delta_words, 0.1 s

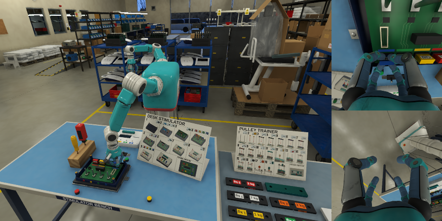R -346 477 1817, 1 100 0, -1 0 -100, 61, tips 0 -37 123, 37 0 123, 0 37 123, -37 0 123. L -306 747 802, -4 100 6, -84 -1 -54, 13, tips 0 12 121, 14 0 122, 0 -14 122, -14 0 122. Base. Camera 800, -1 45 89, 100 2 0

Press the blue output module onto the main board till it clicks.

R right 0 close 1t500500500i500500501m500500500r499500500 L right 1 down 1 close 13t500498499i497500498m500503498r503500498 B500500500
